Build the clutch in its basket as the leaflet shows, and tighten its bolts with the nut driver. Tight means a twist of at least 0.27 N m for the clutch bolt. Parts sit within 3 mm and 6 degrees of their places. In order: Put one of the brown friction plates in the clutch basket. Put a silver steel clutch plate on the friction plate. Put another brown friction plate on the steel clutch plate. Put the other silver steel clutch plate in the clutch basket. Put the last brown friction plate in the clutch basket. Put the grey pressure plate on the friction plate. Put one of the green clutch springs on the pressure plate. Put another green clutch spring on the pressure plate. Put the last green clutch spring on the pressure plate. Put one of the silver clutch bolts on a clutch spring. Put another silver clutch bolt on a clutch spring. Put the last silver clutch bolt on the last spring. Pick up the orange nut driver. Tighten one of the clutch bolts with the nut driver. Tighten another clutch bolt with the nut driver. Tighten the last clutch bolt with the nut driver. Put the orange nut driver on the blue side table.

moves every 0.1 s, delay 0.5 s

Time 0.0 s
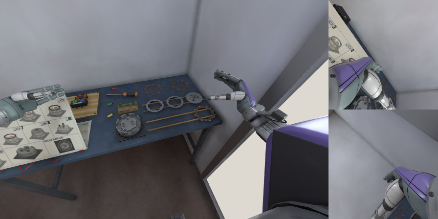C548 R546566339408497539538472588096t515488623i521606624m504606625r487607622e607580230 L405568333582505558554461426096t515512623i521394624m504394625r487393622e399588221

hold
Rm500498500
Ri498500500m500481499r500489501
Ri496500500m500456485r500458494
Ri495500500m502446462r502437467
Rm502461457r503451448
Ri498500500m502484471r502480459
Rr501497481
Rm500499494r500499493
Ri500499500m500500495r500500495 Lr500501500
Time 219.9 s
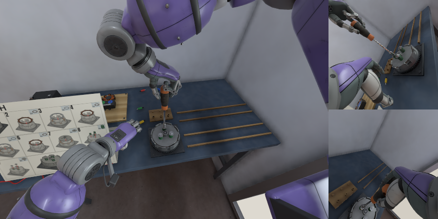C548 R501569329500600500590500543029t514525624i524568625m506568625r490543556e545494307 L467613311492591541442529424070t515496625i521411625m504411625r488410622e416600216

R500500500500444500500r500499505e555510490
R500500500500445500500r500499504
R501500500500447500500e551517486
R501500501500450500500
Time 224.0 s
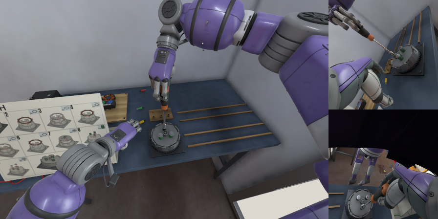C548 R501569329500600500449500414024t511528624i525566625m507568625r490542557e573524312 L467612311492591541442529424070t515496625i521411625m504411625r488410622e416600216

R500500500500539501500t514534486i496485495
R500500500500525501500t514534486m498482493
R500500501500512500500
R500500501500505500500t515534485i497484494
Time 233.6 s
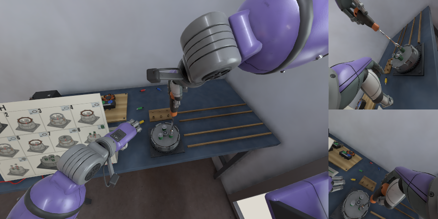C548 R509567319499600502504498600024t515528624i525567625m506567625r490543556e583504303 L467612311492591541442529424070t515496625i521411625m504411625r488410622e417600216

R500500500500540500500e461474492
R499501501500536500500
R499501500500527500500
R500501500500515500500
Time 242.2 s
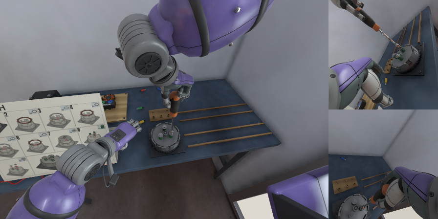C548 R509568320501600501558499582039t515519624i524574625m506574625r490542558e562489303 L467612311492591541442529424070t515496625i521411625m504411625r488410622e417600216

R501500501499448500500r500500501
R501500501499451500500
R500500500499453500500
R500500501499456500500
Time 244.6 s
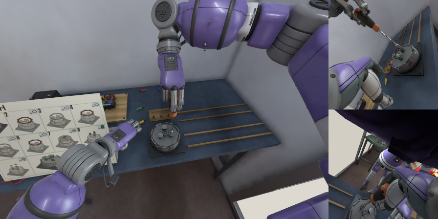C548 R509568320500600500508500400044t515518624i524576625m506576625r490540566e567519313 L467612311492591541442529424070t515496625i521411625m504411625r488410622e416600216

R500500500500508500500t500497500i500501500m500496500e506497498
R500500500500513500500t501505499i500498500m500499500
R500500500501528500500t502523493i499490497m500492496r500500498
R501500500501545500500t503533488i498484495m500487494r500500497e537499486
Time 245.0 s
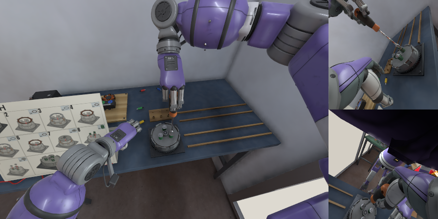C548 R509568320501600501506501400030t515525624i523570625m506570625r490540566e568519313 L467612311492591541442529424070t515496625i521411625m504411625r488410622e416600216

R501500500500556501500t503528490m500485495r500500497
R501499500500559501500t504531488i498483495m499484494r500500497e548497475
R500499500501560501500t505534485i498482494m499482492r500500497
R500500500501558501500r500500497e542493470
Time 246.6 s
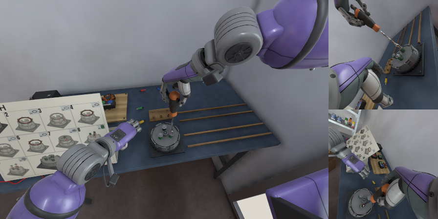C548 R509568319502600500428501569024t515528624i524568625m506567624r490543556e600510292 L467612311492591541442529424070t515496625i521411625m504411625r488410622e416600216

R500499500500559500500t504532487i498482495m500482493
R500499500501559500500t504530488i497483495m499483493e440479508
R500500500500558499500t504528490i497485496m499484494e445473499
R500500500500556499500t504524492i498488497m499488496e452474494
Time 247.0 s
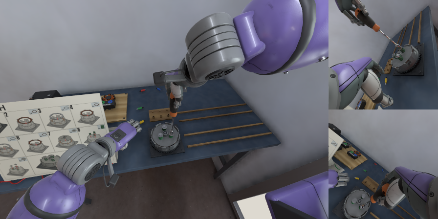C548 R509568319500600500497500600023t515529623i524567625m506567624r490543556e583503302 L467612311492591541442529424070t515496625i521411625m504411625r488410622e416600216

R500500500500541500500t503520494i499490497m500490497
R500501500501526500500t503517495i499491497m500492497e481495498
R501502500500511500500t502513497i498493498m500493498
Rt502512497
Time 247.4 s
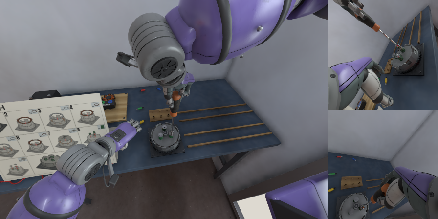C548 R509568320500600501572499569023t515529623i524567625m506566625r490543556e560494306 L467612311492591541442529424070t515496625i521411625m504411625r488410622e416600216

Rt503515496i499492498m500492497
R500501500t503519494i499490497m500490496
Rt502515496i499493498m500492497
R500501500500498500500t500504499i499498499m500498499
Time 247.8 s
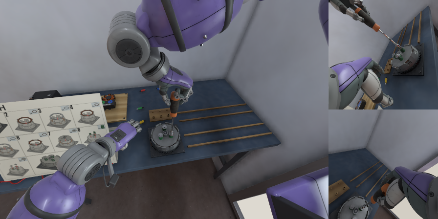C548 R509568320501600501594499533024t515528624i524567625m506566625r490543556e551490305 L467612311492591541442529424070t515496625i521411625m504411625r488410622e417600216

R500501500500497500500t500499500i499501500m500501500
R500501500500494500500t500498500i500501500m500502500
R500501500500488499500t500498500i500502500m500502500
R500501500500471499500t500498500i500503500m500503500e514494496
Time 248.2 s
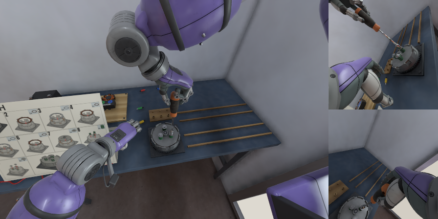C548 R509568319501600501594499533024t515528624i524567625m506566625r490543556e551490305 L467612311492591541442529424070t515496625i521411625m504411625r488410622e417600216

R500500500500454500500t500494500i500506500m500506500r500499502
R500499500499446500500t500493500i500506500m500507500r500499505
R500500500499444500500r500497506e547502491
R501500500500445500500r500498506
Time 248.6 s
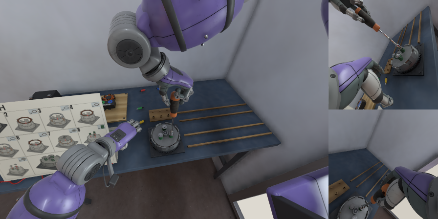C548 R509568319501600501591499542029t515525624i523569625m506568625r490543556e552490304 L467612311492591541442529424070t515496625i521411625m504411625r488410622e417600216

R500500499500444500500r500499505e562523489
R500500499500444500500
R501500500499445500500
R501500501499447500500r500500501
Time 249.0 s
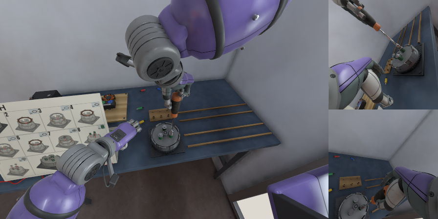C548 R509569320501600500542500591042t515519624i523576625m506576625r490541560e566490302 L467612311492591541442529424070t515496625i521411625m504411625r488410622e416600216

R501500501500450500500
R500501501500453500500
R500500501499456500500
R500500502499457500500e507519501
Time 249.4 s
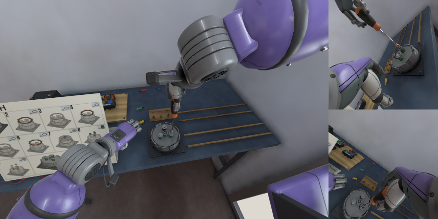C548 R508569319501600500465500594043t515518624i523576625m506576625r490540565e590500296 L467612311492591541442529424070t515496625i521411625m504411625r488410622e416600216

R500500501500456500500
R501501500500455500500
R500500500500452500500
R500500500499447499500
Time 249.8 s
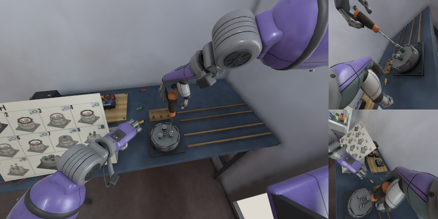C548 R509569319502600501414501551044t515518624i523576625m506576625r490540566e601509291 L467612311492591541442529424070t515496625i521411625m504411625r488410622e416600216

R499500500499445499500
R499500500499444500500e461505528
R499500500500445500500
R500500500500444499500e454500524
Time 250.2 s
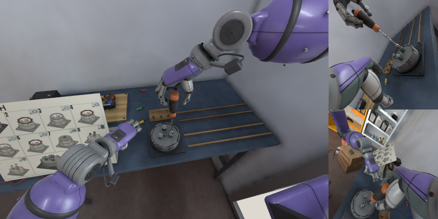C548 R509569320501600501401501489044t515518624i523576625m506576625r490540566e599516295 L467612311492591541442529424070t515496625i521411625m504411625r488410622e416600216

R500501500500443499500
R500501500500444499500e456498516
R500500500500460499500
R500499500501482498500
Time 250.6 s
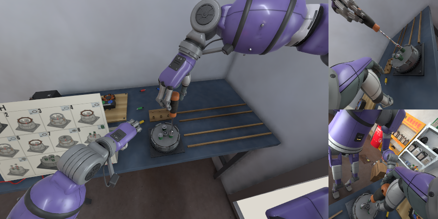C548 R509569320500600501437501423044t515518624i523576625m506576625r490540566e585519306 L467612311492591541442529424070t515496625i521411625m504411625r488410622e417600216

R501500500
hold
Rm500499500
R500500500500501500500t500506500i500494500m500494500
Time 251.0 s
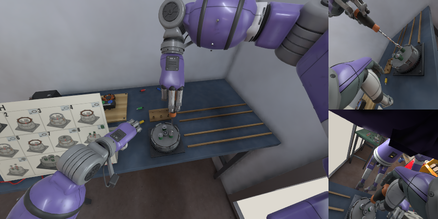C548 R509568319500600500504500400044t515518624i523576625m506576625r490540566e568518312 L467612311492591541442529424070t515496625i521411625m504411625r488410622e417600216

R500499500500502500500t500511500i500489500m500489500
R500499500500503500500t500507500i500498500m500498500
R500500501500504500500t500498500i500501500m501500500
R500500501500507500500t500505499i500496499m500496499
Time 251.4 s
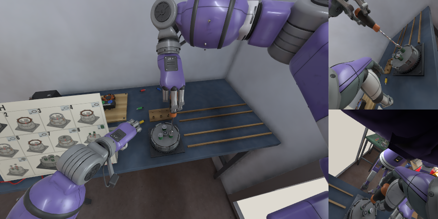C548 R509568319501600501508501400043t515518624i523576625m506576625r490540566e567518313 L467612311492591541442529424070t515496625i521411625m504411625r488410622e416600216

R500500500500512500500t502522494i499486497m499487496r500501498
R500500500500527500500t504536485i498480494m499481492r500500497e521499493
R500500500501544501500t504539483i497481494m499480492r500500497
R501500500501555501500t504539482i497480493m499479491r500500497e545498481
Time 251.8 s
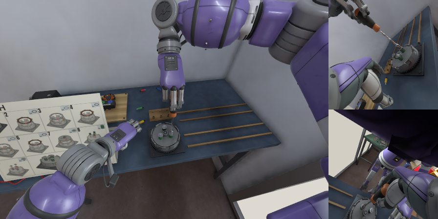C548 R509568319501600501504501400031t515525624i524571625m506571625r490540566e568518312 L467612311492591541442529424070t515496625i521411625m504411625r488410622e417600216

R501500500501559501500t504537483r500500497
R501500500501559501500t504536484i498481494m500481492r500500497e545496473
R500500500500560501500t503532487i498484495m501484493r500500497
R500500500500556502500t502527490i499487496m501486495r500501497e534492472
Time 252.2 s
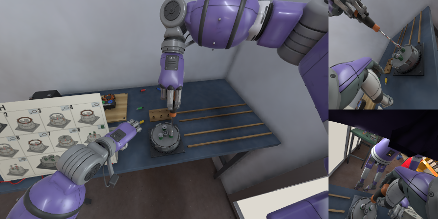C548 R509568320501600501468501405024t516528623i524566625m506567625r490540563e576518310 L467612311492591541442529424070t515496625i521411625m504411625r488410622e417600216

R500500500501551502500t501522493i499489497m500488496
R500500500501548501500t501518495i499491498m500490497r500501498e517483479 Le500500501
R500500499501544501500t501515496i498493498m500491497r500501499
R500500499500542500500t501513497i499494499m500492498
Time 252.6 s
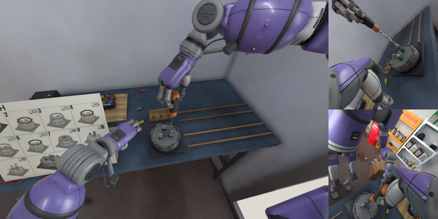C548 R509568320502600501408502460024t515527624i523566625m506567625r490540559e594517300 L467612311492591541442529424070t515496625i521411625m504411625r488410622e416600216

R500500499500543500500t501514496m499492497r500501499e498500502
R500500500500547500500t502521494i499491498m499489496
R500500501501549501500t502523492i498490497
R499500501501553501500t502526492i498488497m500486495
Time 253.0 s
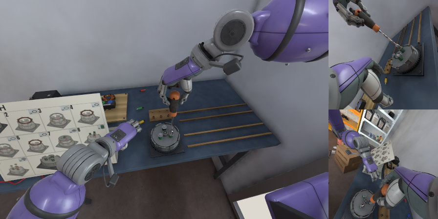C548 R509568320501600501404501527026t515526624i524566625m507567625r490542557e602511291 L467612311492591541442529424070t515496625i521411625m504411625r488410622e416600216

R499500501501557501500
R499500501501559500500e443477528
R499500501501559500500t503524492m499487495
R499500501500559500500t502520494i498490497m499488496e438483518
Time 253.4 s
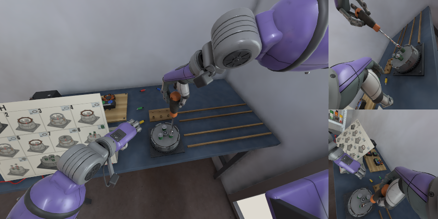C548 R509569319502600500439501579025t515526624i524566625m506567625r490543556e598509294 L467612311492591541442529424070t515496625i521411625m504411625r488410622e416600216

R500500500500559500500t502517495i499491497m500490496e443482510
R501500499500560499500t502516496i499492498e446475501
R500500499500557499500t502515496i499493498m500491497e452475495
R499501500500543499500t502516496
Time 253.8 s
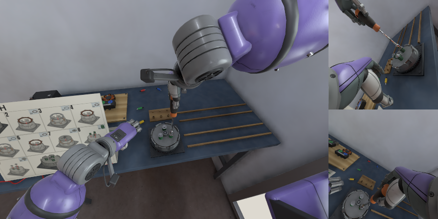C548 R509569320500600501516499599025t515527624i524566625m506567626r490543556e577502304 L467613311492591541442529424070t515496625i521411625m504411625r488410622e416600216

R500502500500527500500t502517496
R501501500500512500500t502518495i499492498m500490496
Rt502519494i498491497m500489496
hold
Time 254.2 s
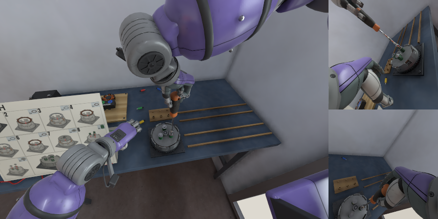C548 R509568319500600501583499556026t515526624i524566625m506567625r490543556e556492305 L467612311492591541442529424070t515496625i521411625m504411625r488410622e417600216

Rt503520494
Rt502516496i499493498m499491497
R500501500500499500500t501505499i500497499m500497499
R500501500500498500500t500499500i500501500m500501500
